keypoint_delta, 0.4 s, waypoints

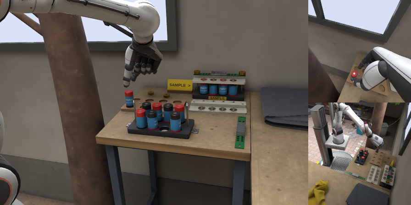R -108 309 956, -38 92 12, 34 2 94, 23, tips 21 35 177, 22 98 178, 9 61 105, -14 58 94, -31 55 84. Base. Camera 438, -3 39 92, 100 7 0

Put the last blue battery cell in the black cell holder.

R482521526514505486503504489t500500500i499500500m500500500r500500500l500500500
